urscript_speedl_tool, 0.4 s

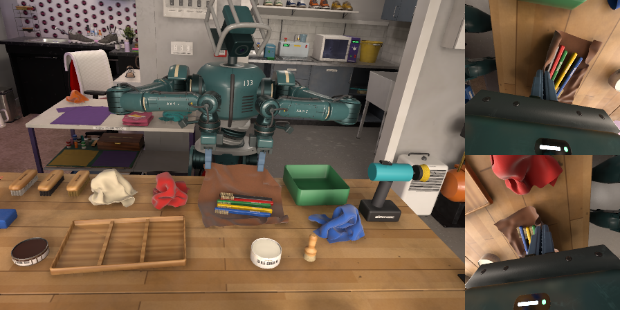R -54 478 936, 0 100 -2, -3 2 100, 2. L 120 483 946, -1 100 0, 3 0 -100, 2. Base. Camera 604, 2 43 90, 100 -6 0

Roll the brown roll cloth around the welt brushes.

speedl(in_tool([0.002, 0.018, -0.026, 0.09, 0.00, 0.00]), a=5) # right
rq_move(254) # right
speedl(in_tool([-0.002, -0.012, -0.025, -0.10, 0.00, 0.00]), a=5) # left
rq_move(251) # left
set_base([0.000, 0.000, 0.000])
